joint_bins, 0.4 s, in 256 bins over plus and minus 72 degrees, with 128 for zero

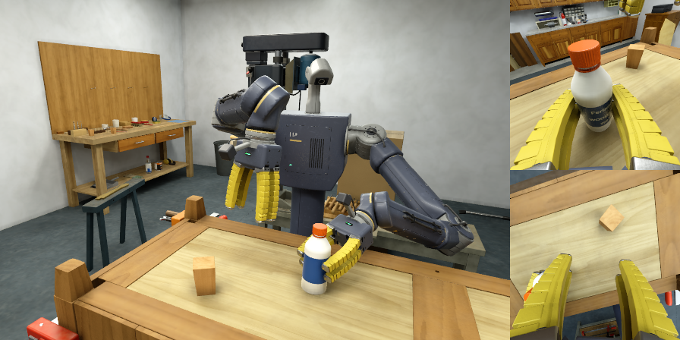R joints 106 -4 -95 38 -124 118 28, 768 11 1224, 15 -8 -99, -45 -90 0, 75. L joints 49 38 -42 107 -155 55 8, 751 156 1118, 81 -49 -31, -52 -85 0, 50. Camera 1377 244 1502, -90 -33 -27, -35 94 2

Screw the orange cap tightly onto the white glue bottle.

124 141 134 140 129 115 89 173 128 128 128 128 128 128 128 94
